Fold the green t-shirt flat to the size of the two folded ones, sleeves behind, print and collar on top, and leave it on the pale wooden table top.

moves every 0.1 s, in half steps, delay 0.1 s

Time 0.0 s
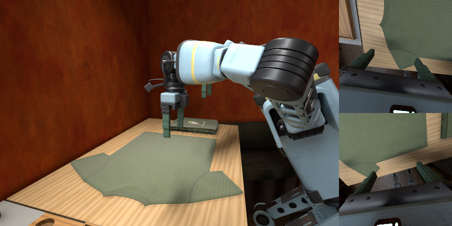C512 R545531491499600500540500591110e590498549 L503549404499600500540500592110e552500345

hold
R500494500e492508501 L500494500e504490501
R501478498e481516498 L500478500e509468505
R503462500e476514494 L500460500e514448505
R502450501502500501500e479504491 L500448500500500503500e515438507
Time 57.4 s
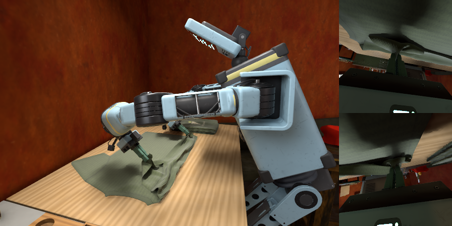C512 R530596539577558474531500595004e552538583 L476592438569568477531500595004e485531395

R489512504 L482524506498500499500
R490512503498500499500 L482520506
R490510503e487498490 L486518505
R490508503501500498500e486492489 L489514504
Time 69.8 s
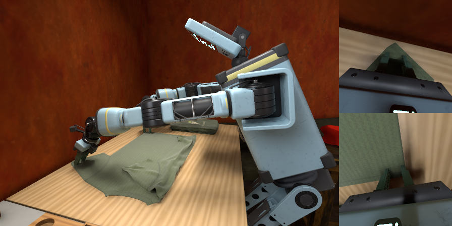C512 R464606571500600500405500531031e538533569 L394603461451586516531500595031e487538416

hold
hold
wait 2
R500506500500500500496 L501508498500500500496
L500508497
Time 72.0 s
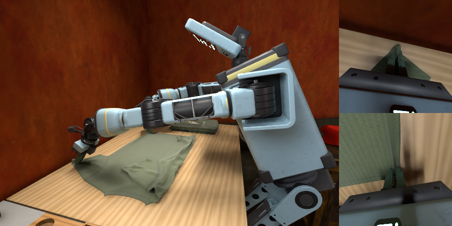C512 R467606570500600500405500531005e541533573 L394603459451586517532499595004e487538415

hold
hold
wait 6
R500504500 L504502495
R503500500500500503500 L508498493e494480475
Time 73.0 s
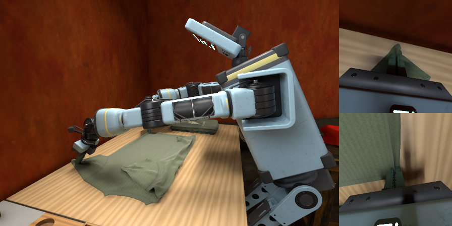C512 R467606570500600500405500531004e541533573 L394603459451586517531499595003e486537413

R503498500 L511490493499500502500e491474465
R503494500500502503500 L515484494e494474462
R503492500502502504500 L515482497500500503500
R503492500502500504500 L516482495
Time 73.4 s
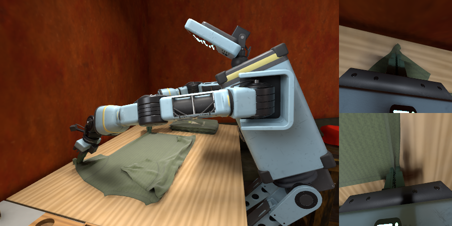C512 R467605570497600501405497531004e543531575 L397601458450585516531500595003e485532406

R503492500502500504500 L518482494502500501500
R501490498501500506500 L519480495503500502500
R504490498501500506500 L519478495502500504500
R505490496502500504500 L522476494
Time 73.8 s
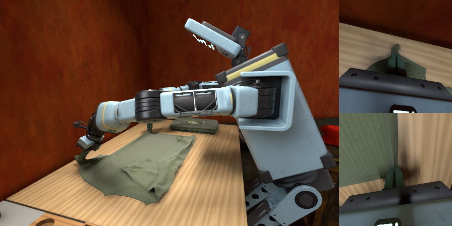C512 R468603569494600502405493531004e545530578 L401596457448583517531500595003e484527398

R507490498502500504500 L523474493500500503500
R505490496501500506500e510484513 L525472491
R505488496501500506500 L527472491500500503500
R508486496501500506500 L529470492500500503500e505470468
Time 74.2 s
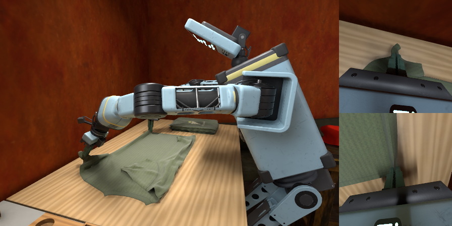C512 R469600569490599503405490531004e547527581 L406590455446582518531500595003e485521390

R511488496502500504500 L532470492500500503500e507466468
R511488496502500507500 L532466492502500504500
R511488496504500508500 L534466489
R514490495504500508500 L537466488502500501500
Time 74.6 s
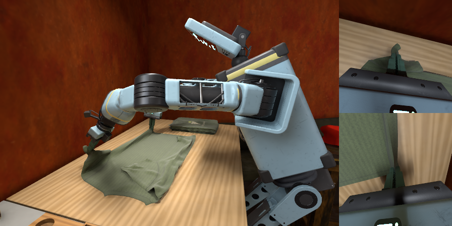C512 R471598568485599505406485531004e551525584 L413583453444581518531500595003e487515383

R512488497503500510500 L539462490502500504500
R512488494503500510500 L539462490502500504500
R515488494504500511500 L541462489502500504500
R515490494504500511500 L543464488502500504500
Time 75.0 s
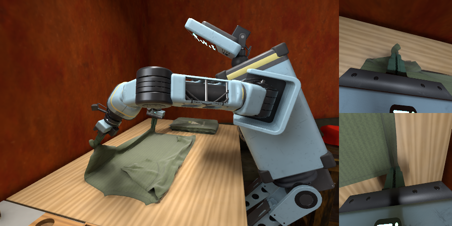C512 R474595567478597508408477530004e556523588 L422575451441578520531500595003e490510374

R515492494503500510500 L542468485501500506500e515478468
R514494495503500510500 L541474486
R514496495504500511500 L543482488502500504500
R515496494504500511500 L541488489502500504500
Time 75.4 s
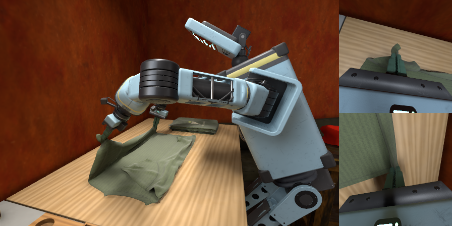C512 R477594565471595510410469530004e560522591 L431569448438576520531500595003e493507367

R515498494503500510500 L540496488502500504500
R514500495503500510500 L537506488500500503500
R512504494503500510500 L537518488500500503500
R511504496504500511500 L535524487502500504500
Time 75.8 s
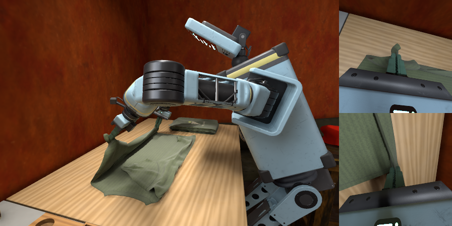C512 R480593564464592512412462529004e564522594 L440570445436574521531500595003e495509362

R511506496504500511500 L534528489502500504500e505510486
R511508496503500510500 L534530489502500504500
R512508497503500510500 L536534490502500504500
R510506497503500510500 L534536489502500504500
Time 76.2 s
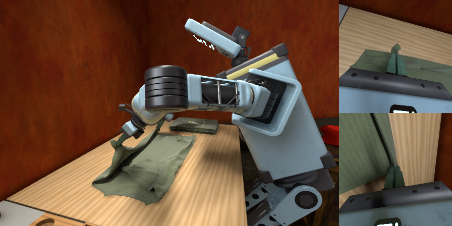C512 R483595563457589514415454528004e568524596 L447576443434572522531500595003e497512359

R510508497503500510500 L533538490500500503500
R510508497504500508500 L533538490500500503500
R510508497502500507500 L531538489500500503500
R508508499501500508500 L531536489502500504500
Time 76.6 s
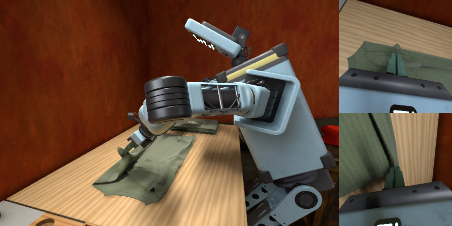C512 R485596563451586516418449527004e570526597 L454585441432570522531500595003e498518357

R507508498501500508500 L530536491e501520498
R507506498502500507500 L529534492500500503500
R507506498502500507500 L526532492500500503500
R507506498502500507500e506502502 L525530491500500503500
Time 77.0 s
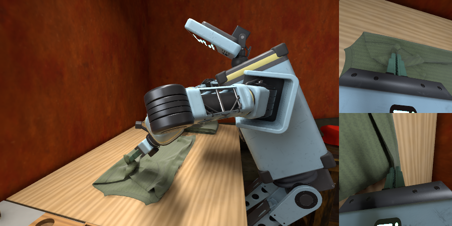C512 R486598562447583517421444526004e572528598 L461592439430568523531500595003e498523356

R506506499504500505500 L523528493500500503500
R503504500502500504500 L519524495
L511514496
R502500501 L504504498
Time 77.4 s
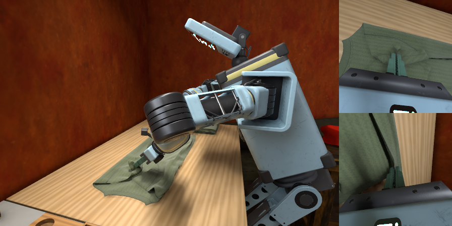C512 R487599562444581518423442525004e573528598 L464597437430567523531500595003e498526355

L500500500
hold
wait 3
R501500498502500501500
R505502496502500504500 L506504499
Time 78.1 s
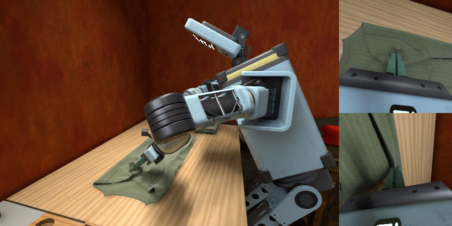C512 R487599562444581518423441525004e573528598 L464597437430567523531500595003e498526355

R511506496502500507500 L511506496500500497500
R515506497503500510500 L515506494498500496500
R515504497503500510500 L515506494498500496500
R510504497502500507500 L512506497499500494500
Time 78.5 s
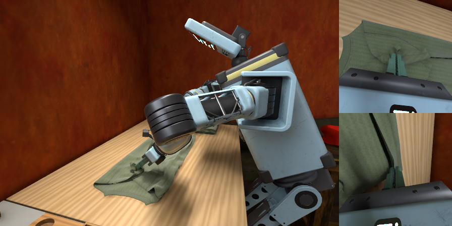C512 R490600561440578519426437524004e576530599 L467598437431569522531500595003e499527355

R506502499502500507510 L507504498499500494510
R504502498502500504508 L503502500500500497509
hold
L500500500
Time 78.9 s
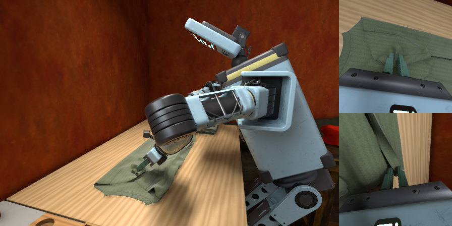C512 R491600561437575520428434523012e577531599 L468599436433571522531500595012e499527355

L501500498498500499500
R504502498 L508502496498500496500
R512504497 L516506495498500493500
R519504495500500497500 L523506493496500489500e499490502
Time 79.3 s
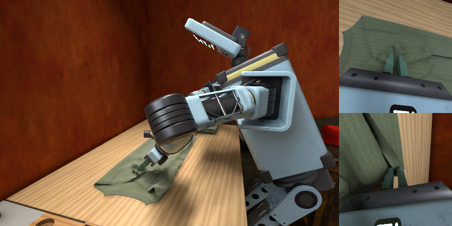C512 R492600560437575521428434523012e577532599 L470599436435573521531500595012e499527354

R522504492498500496500 L529504489495500484500
R523504493498500493500 L531502489493500479500
R526504492497500490500 L534504489492500478500
R526502492496500489500 L536502490492500478500
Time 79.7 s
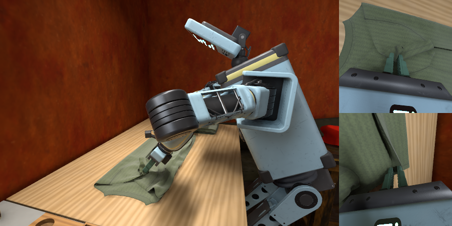C512 R497601559441578519425438524012e579531600 L477600433445582518531500595012e500524353

R527502491494500488500 L537502488493500477500
R526500490495500486500e499484502 L534502489494500475500e503480500
R527500491495500484504 L534502489492500474504
R527496491493500479500 L531500489490500474500
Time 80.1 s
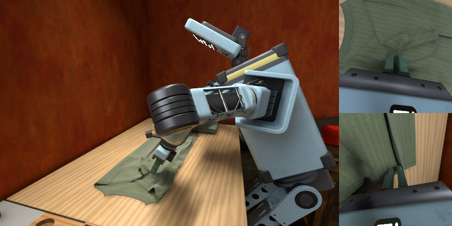C512 R503601557449585516419447526016e580529601 L484600431461591513531500595016e500520353

R530492491493500477512 L530498491490500474512
R529480489492500474500 L526488490491500473500
R528470487491500470514 L520476488491500473514
R524454478489500469500 L511460486491500473500
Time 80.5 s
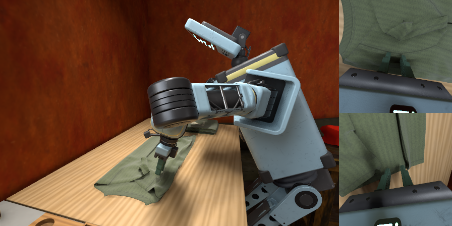C512 R509597554467594511411465529042e579524601 L490598429480598507531500595042e500516353

R521444473489500469515 L501446486491500473515
R515436471492500468500 L490436487491500475500
R510434467491500470504e462460483 L481434488492500478504e504464498
R505442468491500473500 L479442491494500482500e503468502
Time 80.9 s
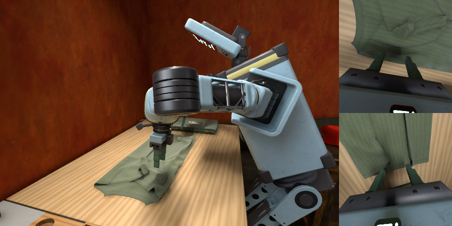C512 R513584548489599504406488531060e574517598 L488585426498600501531500595060e502509352

R501454473493500479500 L481456492497500488500e503478502
R499474484496500489500 L488478496498500493500e500490503
L496492499
hold
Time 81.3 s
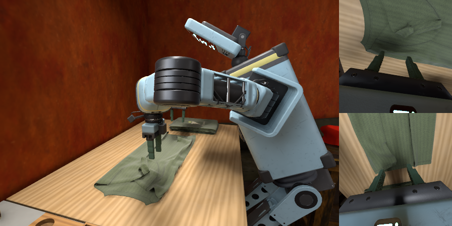C512 R513578544498600500405498531060e570513596 L486579425504600499532500595060e502506352

hold
hold
hold
L491502508500500503497
L479504517502500507493
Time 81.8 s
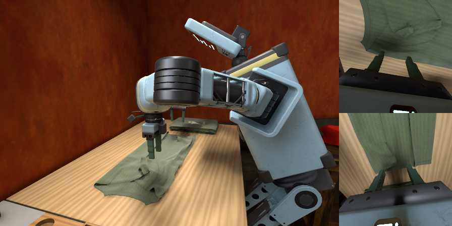C512 R513578544498600500405498531060e570513596 L485579425503600499532500595057e502506353

R500500500 L469506527504500511500
L463508535505500514494
L454512543505500516500
L449514546506500518493
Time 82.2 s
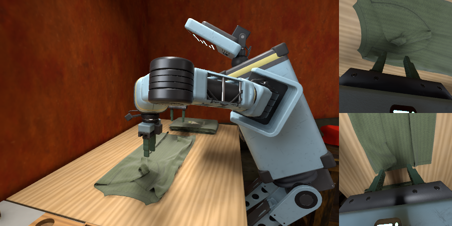C512 R513578544498600500405498531060e570513596 L477581432493600502532500595047e498507359

L446518549508500522500e479500537
L446522549507500523496
L450526545507500523500
R500500500 L456530540507500521500
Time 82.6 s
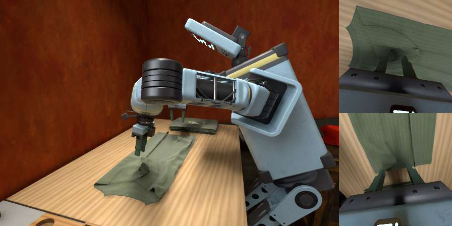C512 R513578545498600500405498531060e570513596 L466585443478597507531501595036e493508367

L467534530508500519500
L477534520506500518500
L489534511506500515500
L498532506505500514500e496516505
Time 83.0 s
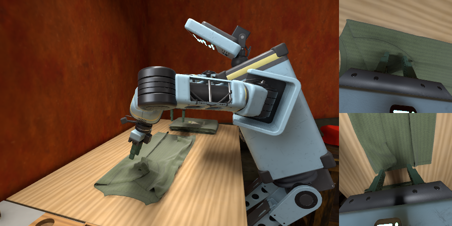C512 R513578544498600500405498531060e570514596 L460592448466593511531500595036e491513371

L503530500505500514500e498514499
L507526498504500511500
L505520496504500508500
L505512496502500507500
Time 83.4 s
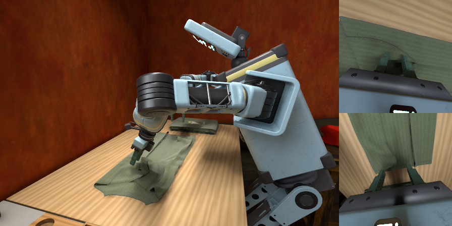C512 R513578544498600500405498531060e570514596 L461598448458590514531500595036e490516370

L512512494
L519508492
L525504491
L529502489
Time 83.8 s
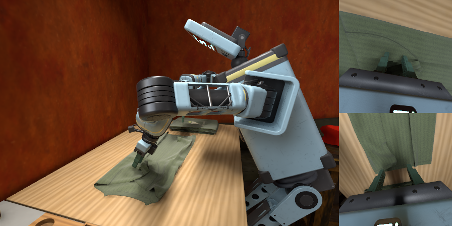C512 R513578544498600500405498531060e570514596 L465600446457589514531500595036e491518369

L533500487500500497500
L534500486e506494489
L534500486498500493500e505492494
L534500486496500492500
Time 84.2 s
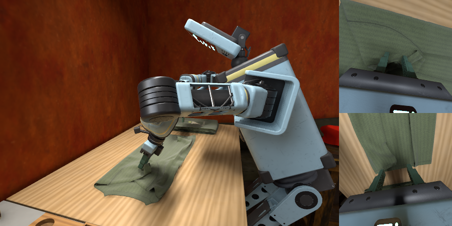C512 R513578544498600500405498531060e570513596 L472600443459590514531500595036e492517366

L537502485497500490500
L538502484497500490500
L538502484496500489500
L538502484494500488500
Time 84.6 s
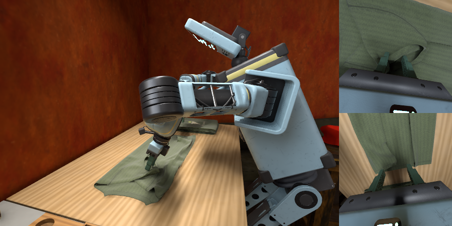C512 R513578544498600500405498531060e570514596 L480600440466593511531500595036e494517363

L538502484494500485500
L539502482495500484500e505492494
L538500481495500481500e505486494
L536500483495500481500
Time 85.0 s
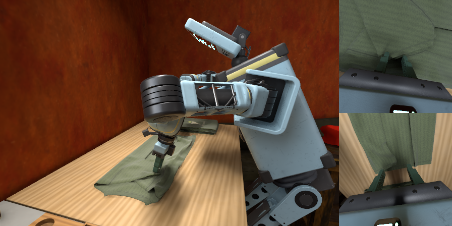C512 R513578544498600500405498531060e570513596 L488600436477597508531500595036e495516362

L535498484494500482500
L534494483494500482500
L528484484494500482500
L519470485494500482508
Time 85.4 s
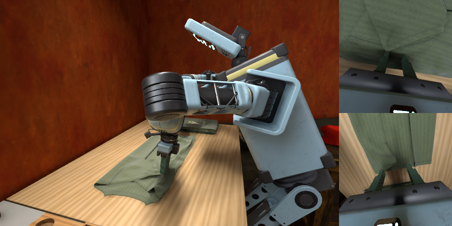C512 R513578544498600500405498531060e570514596 L495599433490599503531500595036e496514360

L505452484495500484500
L489442481495500486516
L474440482496500492500
L464446485498500496503e516474482
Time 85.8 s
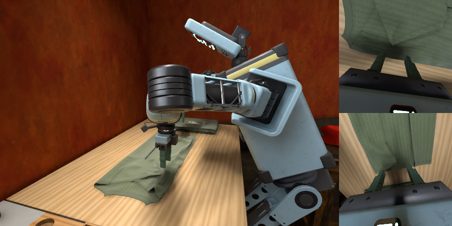C512 R513578544498600500405498531060e570514596 L494587429500600500531500595053e499510355

L463458489
L469472491
L482486494
L492496497
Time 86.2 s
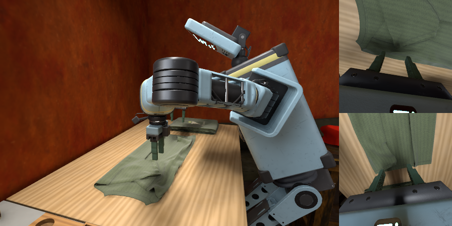C512 R513578544498600500405498531060e570514596 L488581427501600500532500595056e501507353

hold
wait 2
B499503500
B498507500
B497513500
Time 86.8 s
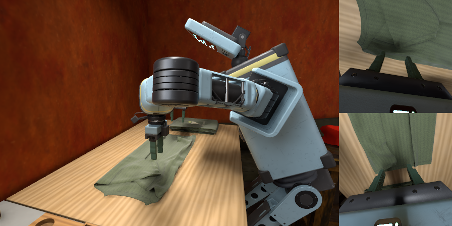C512 R513578544498600500405498531060e570514595 L487581426500600500531500595056e501507352

B496518500
B495523500
B494527500
B493531500
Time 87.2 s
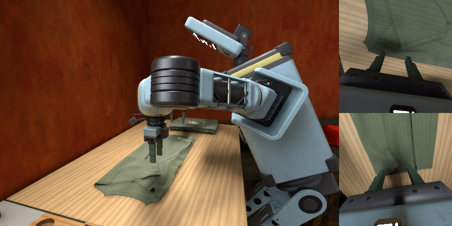C512 R512578535498600500405498531060e569514585 L487581418500600500531500595056e500507343

B492534500
B492536500
B492536500
B492537499
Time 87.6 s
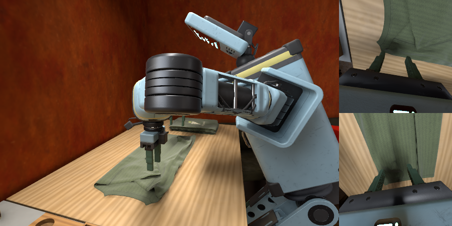C512 R511578520498600500405498531060e567514570 L485581402500600500531500595056e499507327

B492536499
B492535500
B492533500
B493530500
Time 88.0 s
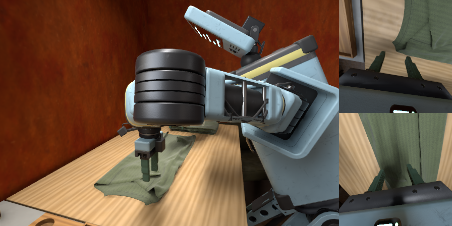C512 R510578504498600500405498531060e566514554 L484581387500600500532500595056e498507312

B494527500
B495523500
B496518500
B497513500
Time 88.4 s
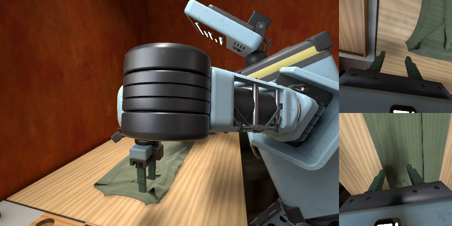C512 R509578493498600500405498531060e565514544 L483581375500600500532500595056e497507301

B498508500
hold
hold
hold
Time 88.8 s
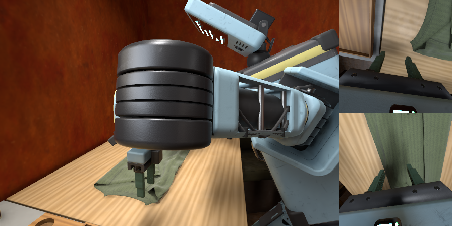C512 R508578490498600500405498531060e565514542 L482581372500600500532500595056e496507299

hold
hold
hold
Re498508499
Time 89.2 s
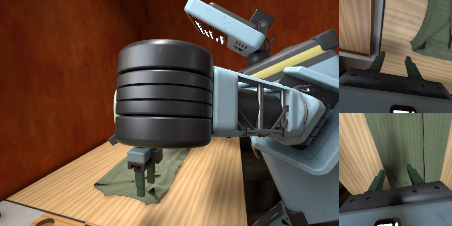C512 R509578490498600500405498531060e565514542 L482581372500600500532500595056e496507299

Re502528504
Re502536504
Re502538504
Re502532501
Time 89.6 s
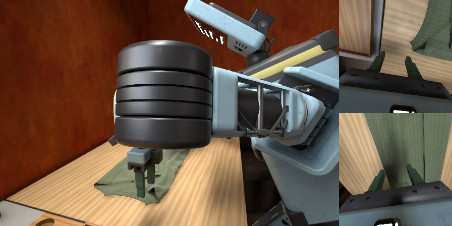C512 R508578490498600500405498531060e565520543 L482581373500600500532500595056e496507299

R500502490500504500478e494530498 L496500505500500500482
R494500472500510500500 L485500513502500501500
R490504457500516500500 L475502519502500501500
R488502447500520500500 L469498524502500504500
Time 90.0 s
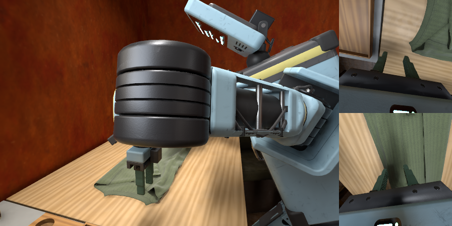C512 R508578487498600500407498536038e561524540 L480581374500600500532500595038e495507301

R490504441500522500500 L466498527502500504500
R490502439502524501500 L465500529502500504500
R488502435502526501500 L464500530504500505500e485492529
R487504429500528500500 L461500533504500505500
